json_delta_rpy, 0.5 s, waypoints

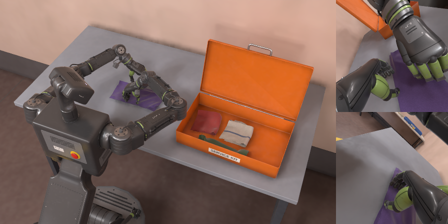R 486 -17 27, -2 0 -100, -2 100 0, 45, tips 14 17 125, 21 77 125, 4 77 125, -12 77 121, -27 79 109. L 608 0 49, -7 -3 -100, -12 99 -2, 45, tips 15 -17 124, 21 -77 125, 4 -77 125, -13 -78 122, -28 -80 109. Base. Camera -785 -818 1562, 61 28 -74, 39 -92 -2

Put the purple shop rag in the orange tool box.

{"right": {"position": {"x": 6.1, "y": 0.8, "z": -4.3}, "thumb": {"thumb_x": 0.3, "thumb_y": -0.1, "thumb_z": 0.0}, "index": {"index_x": 0.0, "index_y": 0.1, "index_z": 0.0}, "middle": {"middle_x": 0.0, "middle_y": -0.3, "middle_z": 0.5}, "ring": {"ring_x": 0.0, "ring_y": -0.4, "ring_z": 0.0}, "little": {"little_x": 0.4, "little_y": -0.1, "little_z": -0.1}}, "left": {"position": {"x": 0.5, "y": -15.0, "z": -20.6}, "rotation": {"roll": 0.1, "pitch": 0.2, "yaw": 5.3}, "thumb": {"thumb_x": 0.1, "thumb_y": 0.1, "thumb_z": 0.0}, "index": {"index_x": 0.0, "index_y": -0.1, "index_z": 0.0}, "middle": {"middle_x": 0.0, "middle_y": -0.1, "middle_z": 0.0}, "ring": {"ring_x": 0.1, "ring_y": -0.4, "ring_z": -0.1}, "little": {"little_x": 0.1, "little_y": -0.2, "little_z": 0.0}}}
